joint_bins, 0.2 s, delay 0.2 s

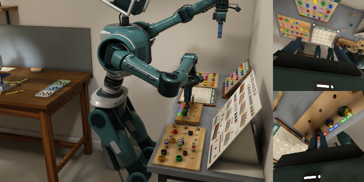R joints 73 29 -81 115 -103 97 -67, 371 -66 56, 0 0 -100, -49 -87 1, 11. L joints 114 36 -83 74 -76 115 -137, 501 226 342, 0 0 -100, 0 -100 0, 110. Torso joints 394. Base. Camera 500 -1527 655, -25 90 -36, 97 26 -1

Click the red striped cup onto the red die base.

128 128 128 127 127 127 127 15 128 128 128 128 128 128 128 255 128 128 128 128
